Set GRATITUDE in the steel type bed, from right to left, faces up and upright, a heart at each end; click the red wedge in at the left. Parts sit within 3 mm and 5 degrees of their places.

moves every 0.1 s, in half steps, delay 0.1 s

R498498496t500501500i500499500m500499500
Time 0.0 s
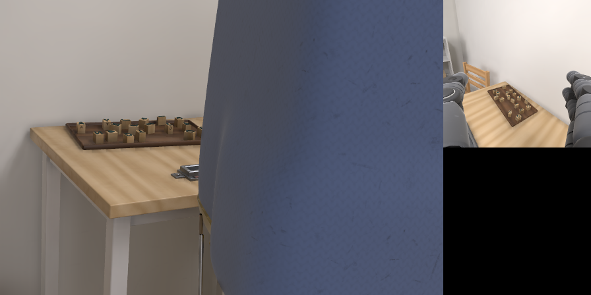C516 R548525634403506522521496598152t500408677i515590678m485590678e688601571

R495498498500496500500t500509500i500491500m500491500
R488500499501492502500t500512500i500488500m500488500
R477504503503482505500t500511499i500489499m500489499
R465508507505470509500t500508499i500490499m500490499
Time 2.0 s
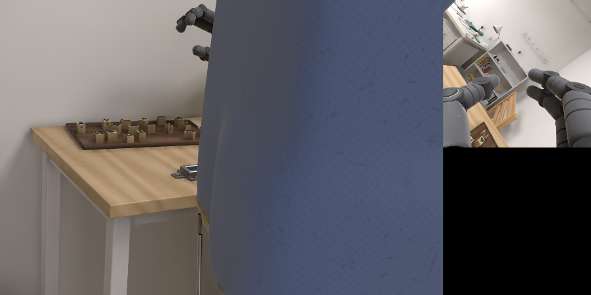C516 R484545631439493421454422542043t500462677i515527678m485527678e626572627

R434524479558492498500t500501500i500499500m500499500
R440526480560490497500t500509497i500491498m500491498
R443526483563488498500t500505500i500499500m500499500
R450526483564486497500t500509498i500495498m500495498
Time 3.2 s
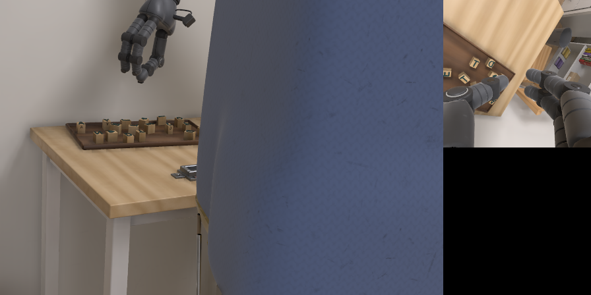C516 R455566626474588460464453420026t500475676i515523678m485523678e587502641

R485516497544468493500e439380467
R489508497533474494500e453392466
R495502498522482495500e466416471
R497502499512492496500
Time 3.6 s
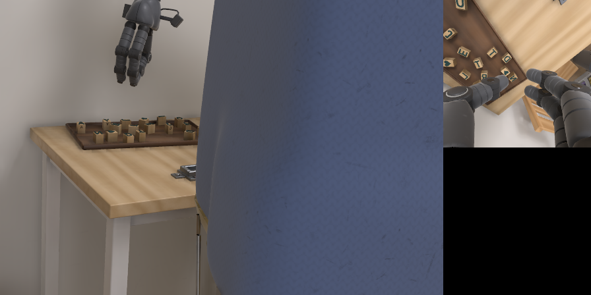C516 R453570626486597482482480404027t500475676i515524678m485523678e574478635

hold
hold
hold
hold
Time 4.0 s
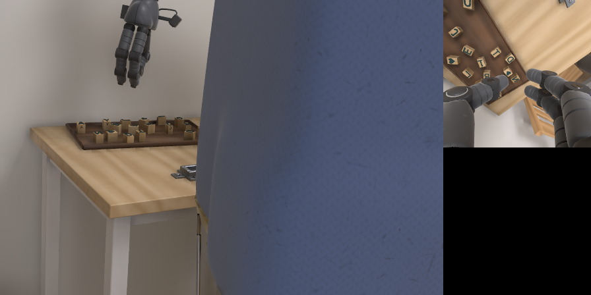C516 R453570627487598485484483403027t500475676i515524678m485523678e572472633

hold
R497498495
R497496495
R497496495
hold
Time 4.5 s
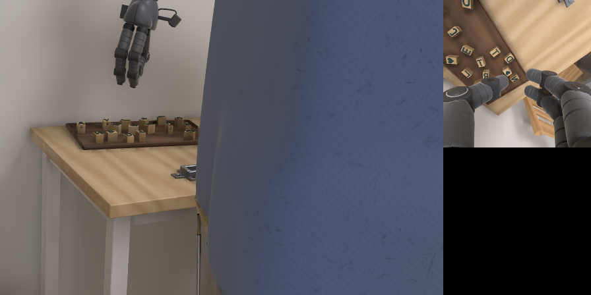C516 R453570626487598485484483403027t500475676i515524678m485523678e572472633

hold
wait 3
Re500498500
Re499496503
hold
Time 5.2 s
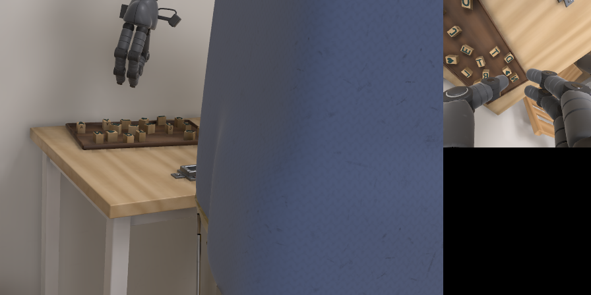C516 R452570626487598485484483403027t500475676i515524678m485523678e572472632

Re497498504
Re497496504
R499498498e497494504
Re498498505
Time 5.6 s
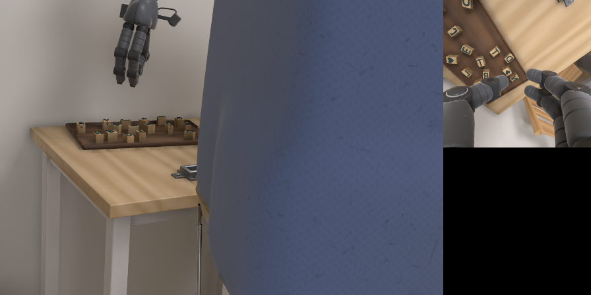C516 R452570626487598485484483403027t500475676i515524678m485523678e571470633

Re498496505
R498498496e497492504
Re497492504
Re496490505
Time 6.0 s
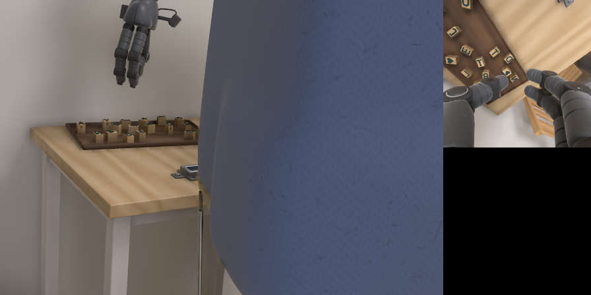C516 R452570626487598485483483403027t500475676i515524678m485523678e571468634

Re497490506
Re497492506
Re498492505
Re496490505
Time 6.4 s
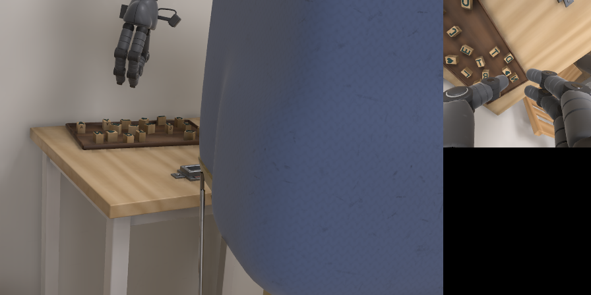C516 R452570626487598485483483403027t500475676i515524678m485523678e571466635

Re497488506
Re497488506
Re496488505
Re496488505
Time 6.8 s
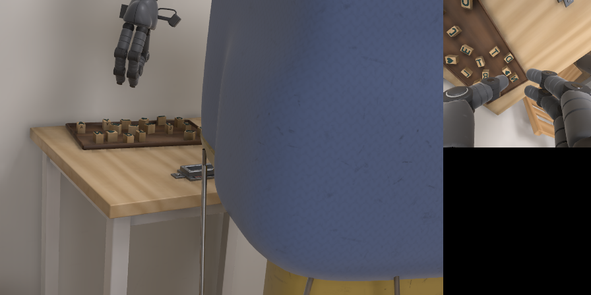C516 R452570626487598485483483403027t500475676i515524678m485523678e570462636

Re496488505
Re496486505
Re495486503
Re495490503
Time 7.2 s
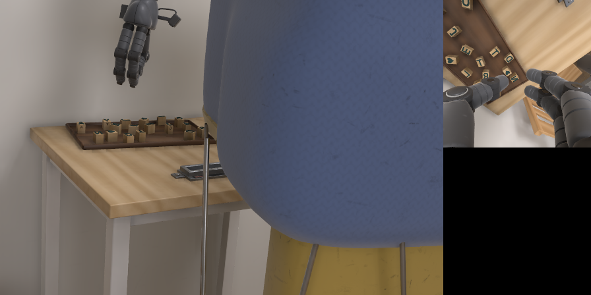C516 R452570626487598485483483403027t500475676i515524678m485523678e569459637

Re495490503
Re496486505
R500498496e495486503
Re495486503
